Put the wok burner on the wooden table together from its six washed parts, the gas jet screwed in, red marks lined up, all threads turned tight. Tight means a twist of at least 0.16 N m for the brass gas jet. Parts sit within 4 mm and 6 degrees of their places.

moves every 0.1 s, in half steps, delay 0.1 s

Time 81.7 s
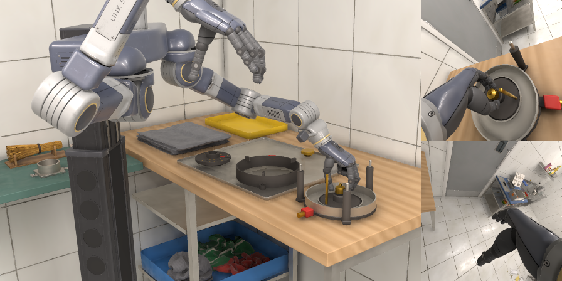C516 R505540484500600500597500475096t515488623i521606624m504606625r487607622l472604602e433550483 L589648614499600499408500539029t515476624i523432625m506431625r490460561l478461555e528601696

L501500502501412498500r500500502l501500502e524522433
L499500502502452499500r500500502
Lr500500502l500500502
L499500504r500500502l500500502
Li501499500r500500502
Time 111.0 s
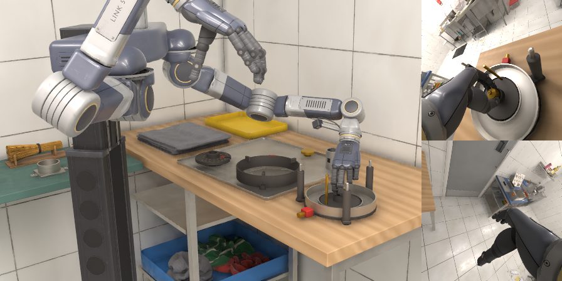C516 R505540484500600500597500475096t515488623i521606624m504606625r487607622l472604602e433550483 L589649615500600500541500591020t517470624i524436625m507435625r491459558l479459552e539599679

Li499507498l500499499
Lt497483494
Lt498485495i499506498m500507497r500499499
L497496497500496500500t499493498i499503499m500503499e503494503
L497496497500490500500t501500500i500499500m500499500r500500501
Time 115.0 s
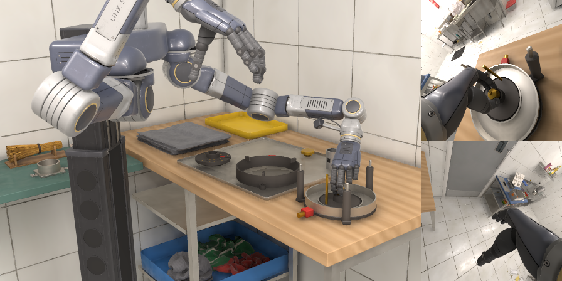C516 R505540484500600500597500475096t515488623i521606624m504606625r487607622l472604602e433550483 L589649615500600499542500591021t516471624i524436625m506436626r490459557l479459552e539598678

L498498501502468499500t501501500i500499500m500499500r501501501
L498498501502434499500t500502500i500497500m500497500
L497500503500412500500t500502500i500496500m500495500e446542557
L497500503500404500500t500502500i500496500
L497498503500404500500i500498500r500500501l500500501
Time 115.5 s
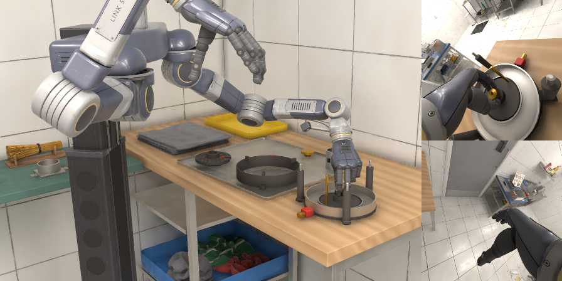C516 R505540484500600500597500475096t515488623i521606624m504606625r487607622l472604602e433550483 L589649614500600501491499600028t517475625i524432625m506432626r491460558l478460553e532605686

L498498501498406501500t499501500r499501502l500500503
L498500499498406501500r499499505
L498500499500404500500r499500504
L501498502500422500500t499500500r500500503l500500502e490524478
L501498502499460498500r500500502
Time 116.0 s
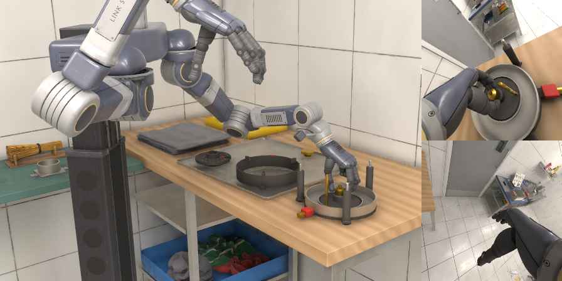C516 R505540484500600500597500475096t515488623i521606624m504606625r487607622l472604602e433550483 L589649614500600500417500556030t516476625i524431625m506430626r490460563l478460556e520615689

L499500502500488500500r500500502
Lr500500502l501500502
Lr500500502
Lt500494500i500504501m500506500l501501502
L499500502502502499500
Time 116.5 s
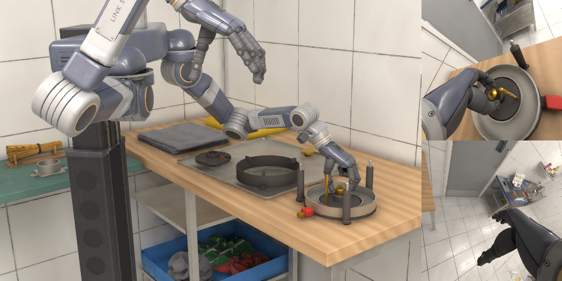C516 R505540484500600500597500475096t515488623i521606624m504606625r487607622l472604602e433550483 L589649614500600499412500547030t515476625i524431625m506431626r490460566l479460558e520616688

L499500502500506500500t500494500i500505500m500506500l500500501
L498500501500510500500t500495499i499503499m500502499
L499498502500518500500t501484495i499507497m500507496r500500498l500499498
L499498502500528500500t502475491i498511496m500511494r500500497
L498500501500544500500t502477492m500511495l501500497
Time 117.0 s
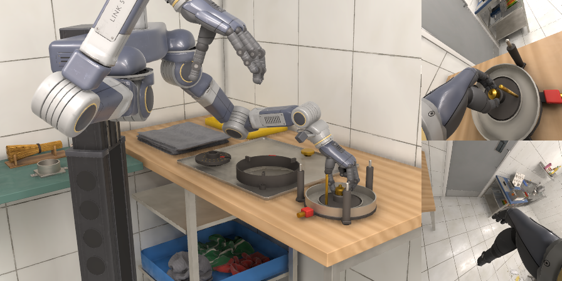C516 R505540484500600500597500475096t515488623i521606624m504606625r487607622l472604602e433550483 L589649614500600500417500556021t516471625i524435625m506435625r490460565l479460558e520616689

L500498500500564500500t501476491m500512495r500500497l501499498
L500498500500576500500t501478492m500511496r500500497l501499498
L500498500498580501500t500480493i499509497m500510496l500500498
L500498500498582501500t501478492i498510497r500500497l500500498
L498498501499582498500t501475491i498511497m499512495l500500498e548462472
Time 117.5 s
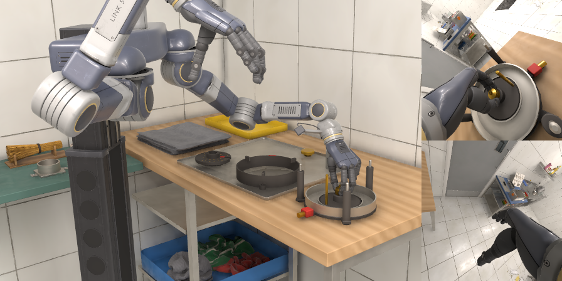C516 R505540484500600500597500475096t515488623i521606624m504606625r487607622l472604602e433550483 L589649615499600500468499595020t516471624i524436625m507435625r490460561l479460555e526609691

L498498499499582498500r500499497l500499498
L498498499500584500500l500499498
L499498498500572500500t501476491m500511496r500499498l500499498
L499498498500546500500
L498498499500522500500t499477492i498510497m500510496r499499499
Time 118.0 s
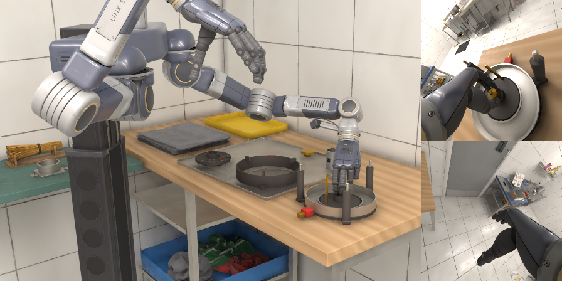C516 R505540484500600500597500475096t515488623i521606624m504606625r487607622l472604602e433550483 L590649614501600500537500593020t517471624i524436625m506436625r490459557l478459552e538599680

L496498499500508500500
Lt498478493m500508497r500499499
Lt498479493i499509497r500498499
hold
L496498499501498502500t498488496i499505498m500504498r500499500
L496498501501492502500t500499500i499500500m500501500r500501500
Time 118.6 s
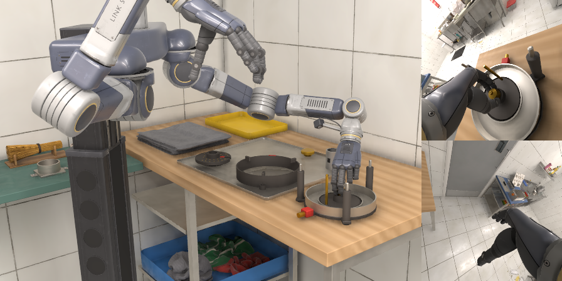C516 R505540484500600500597500475096t515488623i521606624m504606625r487607622l472604602e433550483 L590649614501600500542500591020t517471624i524436625m506436625r490457556l478458551e540598678

L496498501500472500500t500501500i500499500m500499500e485512527
L496498501502438499500t500502500i500497500m500497500r500501500
L495500504502412499500t500502500i500496500m500496500
L497500503500402500500t500502500
L498500501498402501500t500502500m500498500r500500501e449534540
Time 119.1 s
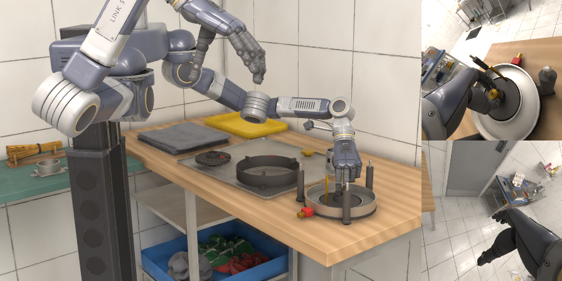C516 R505540484500600500597500475096t515488623i521606624m504606625r487607622l472604602e433550483 L589649614500600501501499600026t517474625i523433625m506433625r490458556l478458551e532603687

L498498501498406501500t499501500m500499500r500502503l500500503
L498498501500408500500m500499500r500501506l500501504
L498500501500408500500t499500500l501503504
L498500501500406500500t499500500r500500503l501502504
L498500501500402500500r500500502l500500503
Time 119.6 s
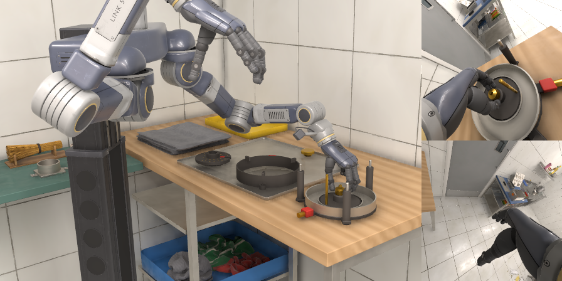C516 R505540484500600500597500475096t515488623i521606624m504606625r487607622l472604602e433550483 L589649614500600500423500564030t516476625i523431625m506431625r490459561l478460555e521612691

L499498502500410500500r500500502l500500503
L499498502502446499500r500500502e513506465
L499500504502480499500r500500502
L499502504r500500502
hold
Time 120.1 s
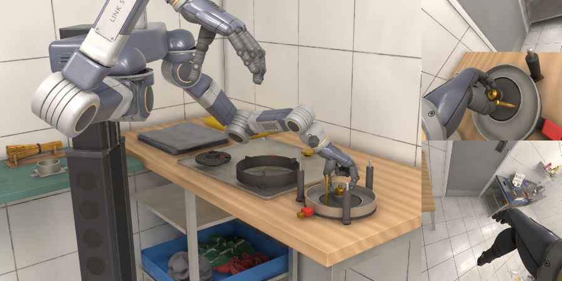C516 R505540484500600500597500475096t515488623i521606624m504606625r487607622l472604602e433550483 L589648614501600500400501508030t516476625i523431625m506431625r490460565l479461559e522617682

L499500502
Lt499498500m500501500
L499500502500502500500t499494500i500505500m500505500
L499500502500504500500
L499500502500508500500t500494500i500505500m500505500
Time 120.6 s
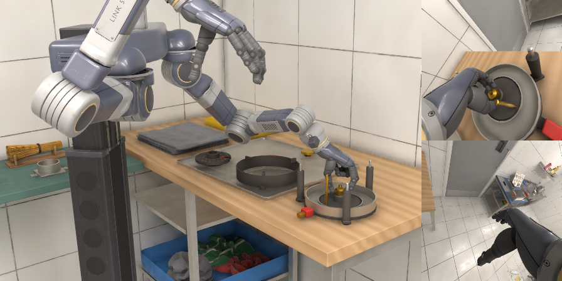C516 R505540484500600500597500475096t515488623i521606624m504606625r487607622l472604602e433550483 L589649614500600500400500509025t515473625i523433625m506434625r490460566l479461559e522617682

L498498501500512500500t500498500i500501500m500501500
L498498501500518500500t501485495i499506498m500506497r500500499l500500499
L499500502500528500500t503474490i499512496m500512494r500500497l501500497
L499498502500540500500t503473490i499513496
L501498502500548500500t501475491m500512495r500500497e501482531
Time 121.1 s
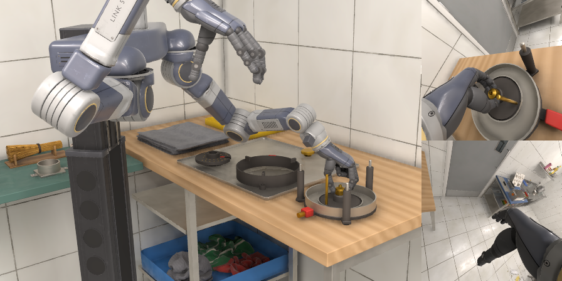C516 R505540484500600500597500475096t515488623i521606624m504606625r487607622l472604602e433550483 L589649614500600500404500527020t517470624i524435625m506436625r490460564l479461557e521617685

L500498500498550501500i498513496r500500497l501500498
L500498500498552501500l500500498
L498498499500554500500t497475491i498512496m500510496r500500497l500500498
L498498499499552498500t495476491i498511497r500500497l500500498
L498498499498544499500m500509497l500499498
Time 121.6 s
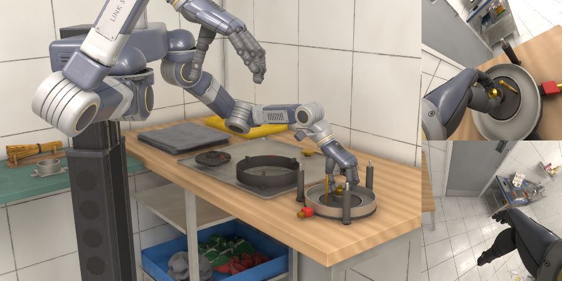C516 R505540484500600500597500475096t515488623i521606624m504606625r487607622l472604602e433550483 L589649615500600501427500569019t520470624i524436625m505437624r490460560l479461554e522612692

L495498497498532501500t494477492m501507498r500499497l500499498e514482506
L495498497500518500500t494478492
Lt493479492i498511496m501506497l500499499
Lt493480493i498510497m500506497r499499499l500499499
Lt493481493i499509497
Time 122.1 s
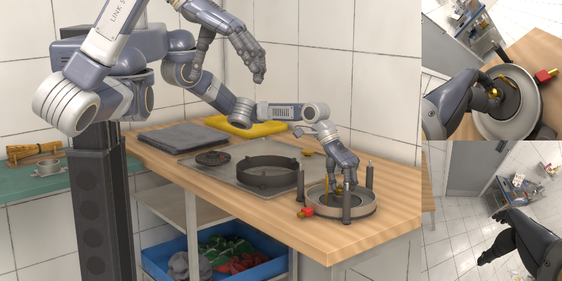C516 R505540484500600500597500475096t515488623i521606624m504606625r487607622l472604602e433550483 L590649615501600500442500581020t519471624i524435625m506437625r491459557l479459552e524609694

Lt495482494
L498498499500498500500t497491498i500504499m500503499
L498498499500492500500t501500500i499499500m501500500r501500500
L496498501501470502500t500502500i499498500m500498500
L496498501501440502500t500502500i499496500m500497500
L496500501500422500500t500503500i500496500m500497500
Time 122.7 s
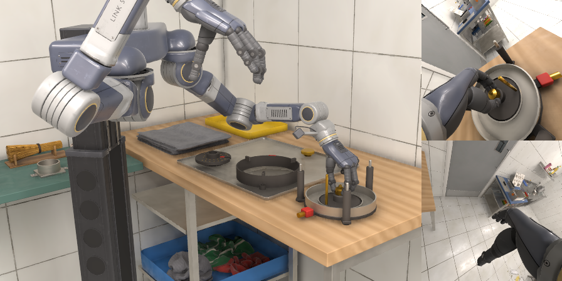C516 R505540484500600500597500475096t515488623i521606624m504606625r487607622l472604602e433550483 L589649614500600500434500575023t518473625i523434625m506435625r491458556l478459551e523610693

L498500501500418500500m500498500
L499498502500416500500i500499500
L499498502502416499500m500499500r500501501l500501501e516514446
L501500504501438498500r499501502
L501500504501472498500l500501501
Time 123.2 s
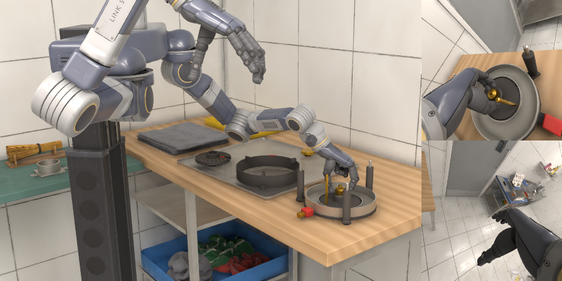C516 R505540484500600500597500475096t515488623i521606624m504606625r487607622l472604602e433550483 L589649614500600499400500509030t518476625i523431625m506432625r491459557l478459551e523617682

Lt499501500r499500503l500500503
Lt498500500r500500503l500501503
Lt497498500i501500500m501501500r500500507l501501506
Lt498494500i501504500m501505500l501501505
L498498501500502500500t499494500l501500504
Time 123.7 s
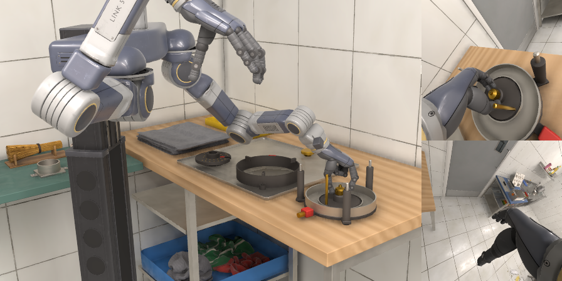C516 R505540484500600500597500475096t515488623i521606624m504606625r487607622l472604602e433550483 L589649614501600500400501496030t516476625i523431625m506431625r490460562l478461556e523617680

L498498501500508500500t500494500i500504500m500505500r500500502
L499500502500512500500t500499499i500504500m500500499
L499500502500520500500t501491497i499503499m500505498
L499498502500528500500t501479493i498508497m499510496r500500497l500500498
L499498502500538500500t502474491i498510496m499512495e496490528
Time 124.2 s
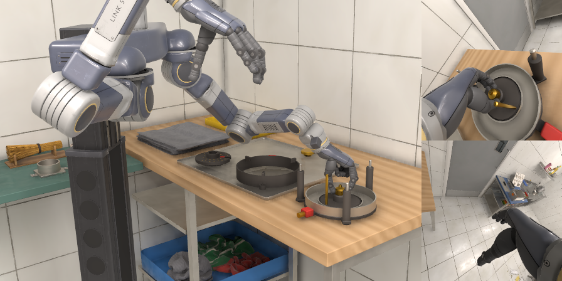C516 R505540484500600500597500475096t515488623i521606624m504606625r487607622l472604602e433550483 L589649614500600500400500506022t516472625i524435625m507435625r490460566l479461560e523617682

L499498502498548501500t500478493i499509497m499510496r500500497l501500497
L498498501498552501500t499477492i499510497m500510496r500500497l501499497
L500498500500552500500t497475491i498512497m500511496r500500497
L500498500500552500500t496473489i498513496m501512495r500500497l500500498
L500498500500552500500t495472489i498513496m501513495r500500497l500500498e509474524
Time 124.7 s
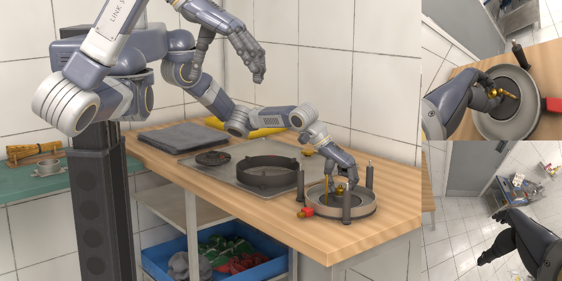C516 R505540484500600500597500475096t515488623i521606624m504606625r487607622l472604602e433550483 L589649614500600500412500547019t520470624i524435625m505436625r490460561l479460555e521614689

L498498501500544500500t494473489m501512495l500500498
L498498501498532501500t492474490i499512496m500511495r500499497l500499498
L498498501498518501500t490476491i499511497m500510496l500499498
Lt489477491i499508497
L501498504t489478492i499506498r499499499l500499499
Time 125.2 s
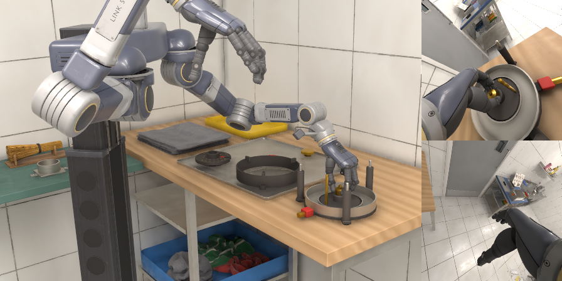C516 R505540484500600500597500475096t515488623i521606624m504606625r487607622l472604602e433550483 L589649614500600500433500574017t521469624i524438624m505436625r490459557l479459552e523610693

Lt489480492i499505498m501510496l500499499
L499500502t489481493i499504499r500499499
Lt489481493r500499499
Lt489481493
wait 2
L499500502500500500500
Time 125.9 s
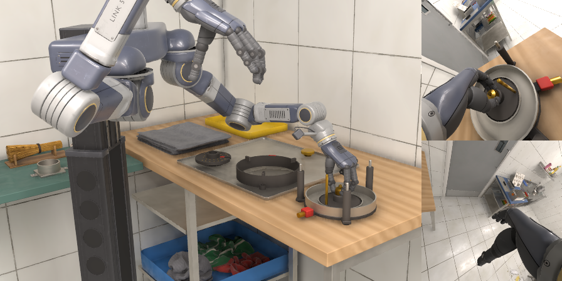C516 R505540484500600500597500475096t515488623i521606624m504606625r487607622l472604602e433550483 L589649614500600500433500574018t519469624i523438624m506435625r490458556l478458551e523610693

hold
hold
Li500501500r500499500
Lt495483494
L504498507502496499500t496491497m500506498
L507498510502490499500t500501500i500500499m500500501r500501500
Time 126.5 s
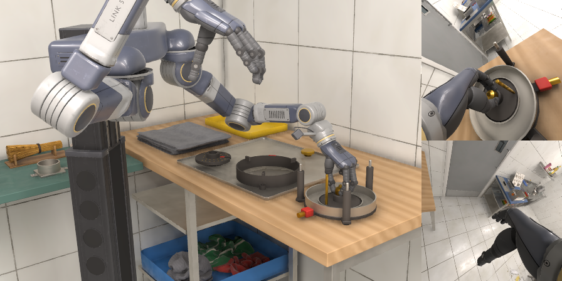C516 R505540484500600500597500475096t515488623i521606624m504606625r487607622l472604602e433550483 L588649613500600499433500574017t516469624i523440624m507434626r490457556l478458551e523610693

L507498510502466499500t500502500i500498500m500499500
L505500509502434499500t499502500i500497500m500497500
L502500508502412499500t498503500i500497500m500496499
L499498504500406500500i499498500e506524448
L499498502499432498500t499502500m500499500
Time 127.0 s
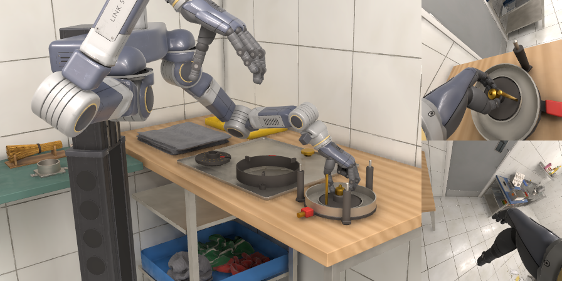C516 R505540484500600500597500475096t515488623i521606624m504606625r487607622l472604602e433550483 L589649614499600500405499530026t516473624i524434624m507430626r490458556l478458551e521615688

L499498502499470498500
hold
hold
Lt499499500i501497501m500502500r500500502l500501502
Lt499495500m500506500r500502510l501503509
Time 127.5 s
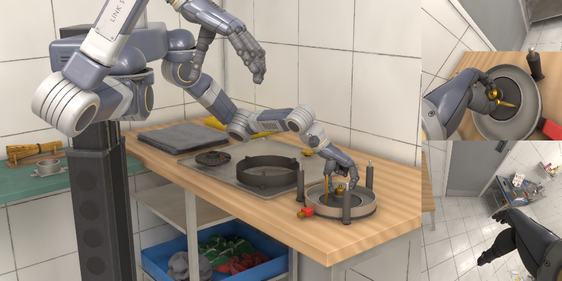C516 R505540484500600500597500475096t515488623i521606624m504606625r487607622l472604602e433550483 L589649615500600500400500508028t516475624i523433625m507430626r490458556l478458551e522616683

L498500501500504500500
L498500501500510500500t500495500m500506499
L499498502500514500500t501490497i499505499m499505497r500500501l500500501
L499498502500522500500t502477492i499512497m499511495r500500497l500500498
L501500502500534500500t504466485i498517495m499516492l501500497
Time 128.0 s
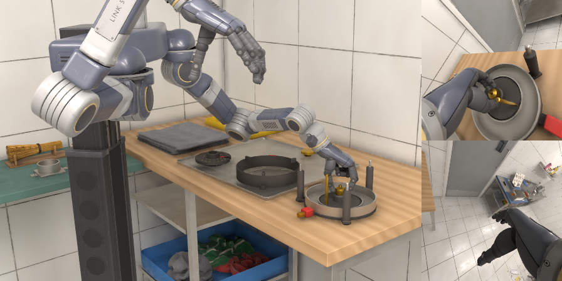C516 R505540484500600500597500475096t515488623i521606624m504606625r487607622l472604602e433550483 L589649615500600500401500517022t516471624i523433625m506434625r490460565l479461559e522616684

L501498502499544498500t503468486r500500497e500486529
L500498500499548498500t502468486i498515495m500516493r500500497l501499497
L499498498500552500500
L499498496498554501500t497470487m500513494r500500497l500500498
L497498497498554501500t494472488i498514496m500512495r500500497l500500498
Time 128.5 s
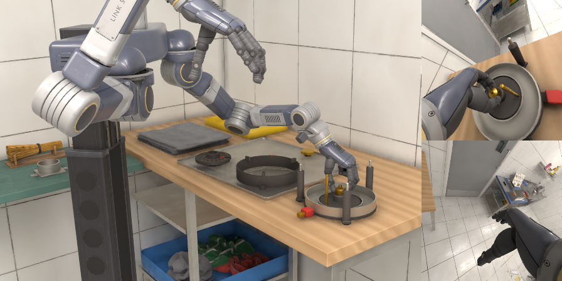C516 R505540484500600500597500475096t515488623i521606624m504606625r487607622l472604602e433550483 L590649615500600501417500556018t522469624i523434625m506438624r490460561l479460555e522613691

L495496495498552501500t491473489i499513496m500510496l500500498
L495498495498540501500t490475490m500509496r500499498l500499498
L495498495498526501500t489476491i499513496m501508497e511484503
L495498495500514500500t488477491i498512497r500499499l500499499
Lt487478492i498511497m501507497r499499499l500499499
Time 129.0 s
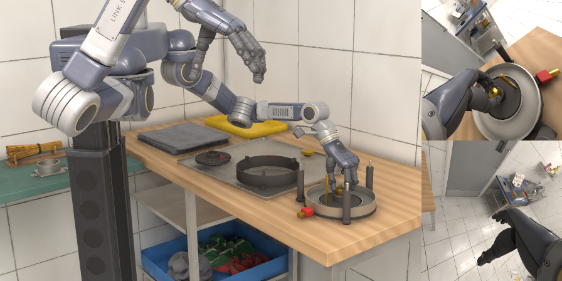C516 R505540484500600500597500475096t515488623i521606624m504606625r487607622l472604602e433550483 L590649615500600500441500581018t523469624i524434625m505438625r490459558l479460552e524608694

Lt486479492m501507497
Lt486479492i499510497r499499499l500499499
L498498501500500500500t490480492m501506497r500499499
Lt501482494r500498499
Lt508488497i498511497m500505498
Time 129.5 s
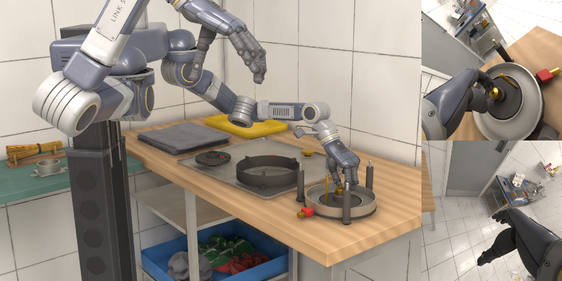C516 R505540484500600500597500475096t515488623i521606624m504606625r487607622l472604602e433550483 L590649615501600500441500581010t503462621i524434625m506440624r490458556l478458551e524607694

Lt513486496m500508497
Lt513486496
Lt512491498i498508498m500504498r500501501l501501501
Lt510503501i499502499m500496500r500502504l501501504
Lt508513503i499496500m500489501r500501506l500501505
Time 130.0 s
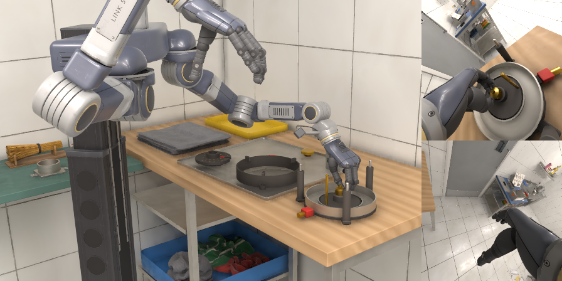C516 R505540484500600500597500475096t515488623i521606624m504606625r487607622l472604602e433550483 L591649616501600500441500581010t506462621i524434625m506441624r490457556l478459551e524607694

Lt508515503i500495500m500488502r500502508l501502507
Lt508513502
Lt504507501l501501503
Lt501502500r500500502l500500501
Lt499499500
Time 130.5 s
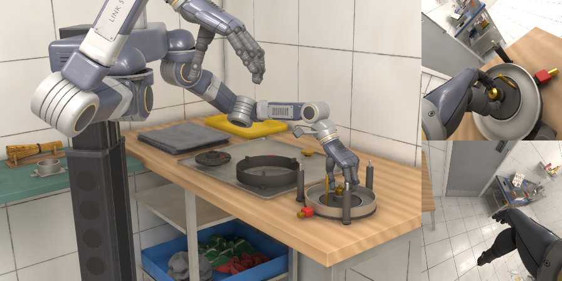C516 R505540484500600500597500475096t515488623i521606624m504606625r487607622l472604602e433550483 L589649615501600501442500581036t516479625i524429625m506428625r490460565l479461559e524607694

Lm500501500
hold
Lt500499500
hold
Lt500502500i500498500m500497500
L498484499498502501500t500511500i500490500m500489500
L495462497t500515500i500485500m500484500
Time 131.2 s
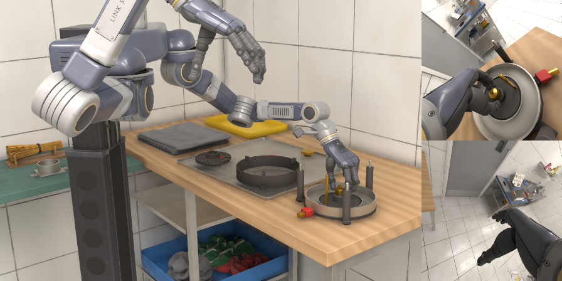C516 R505540484500600500597500475096t515488623i521606624m504606625r487607622l472604602e433550483 L590649615501600500442500581036t515479625i524427625m506428625r490460566l479461559e524607694

L496436499
L498418501
L500412515e524456512
L503414532501496502500t500501500e517452522
L510440564501490502500
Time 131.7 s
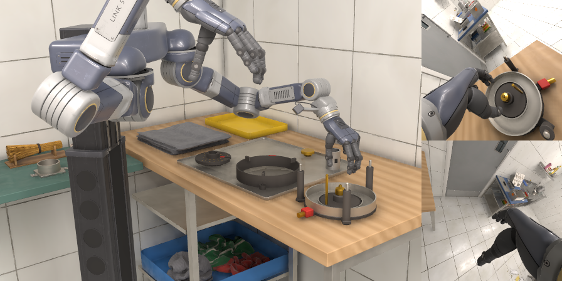C516 R505540484500600500597500475096t515488623i521606624m504606625r487607622l472604602e433550483 L590629616501600500442500581064t515493625i524413625m506413625r490460566l479461559e528600696

L514474592500488500500
L516494608500486500500
L517498610500486500500e458504541
L516500608500486500500e460500536
L516500608500484500500e463498531
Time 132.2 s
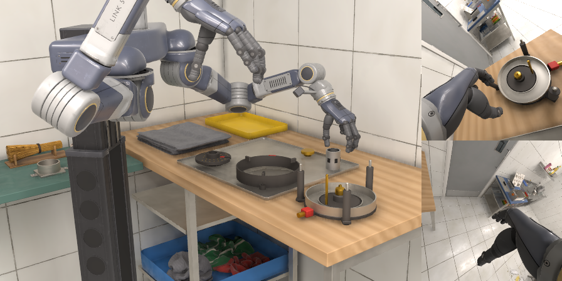C516 R505540484500600500597500475096t515488623i521606624m504606625r487607622l472604602e433550483 L594624642500600500432500574065t515493625i524413625m506413625r490460566l479461559e521598707

L516500608500484500500e466498526
L516500608500486500500e471496523
L516500606500486500500e477492521
L518500605500486500500
L518502605500486500500
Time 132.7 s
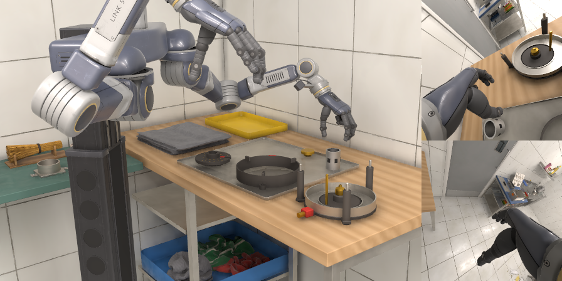C516 R505540484500600500597500475096t515488623i521606624m504606625r487607622l472604602e433550483 L598624671500600500422500563065t515493625i524413625m506413625r490460566l479461559e511597714

L515506604500486500500
L513518588502488499500
L509534568502490499500e491502505
L505538540
L502534516500498500500
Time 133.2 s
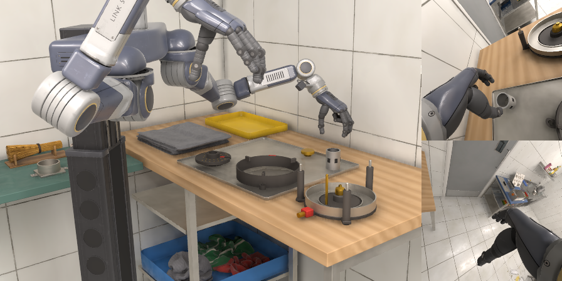C516 R505540484500600500597500475096t515488623i521606624m504606625r487607622l472604602e433550483 L602629695500600500416500554065t515493625i524413625m506413625r490460566l479461559e508597716

L499522502
hold
hold
hold
hold
hold
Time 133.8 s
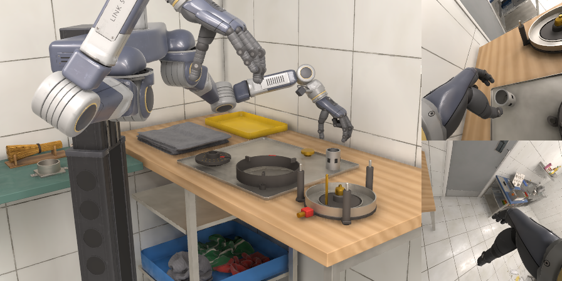C516 R505540484500600500597500475096t515488623i521606624m504606625r487607622l472604602e433550483 L602633696500600500416500554065t515493625i524413625m506413625r490460566l479461559e507599716

L499498498
hold
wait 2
L498516501
L498534501
L498546499
